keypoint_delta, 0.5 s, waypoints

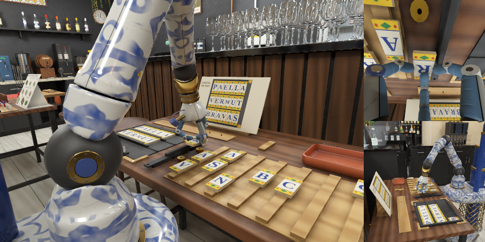R 47 261 730, 16 97 18, -31 -12 94, 23, tips 0 -31 132, 22 14 132, -1 1 129. Base. Camera 291, -1 25 97, 100 4 0

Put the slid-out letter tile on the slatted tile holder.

R576517495497499514506503484t500505498i495495497m501499499 B500500500
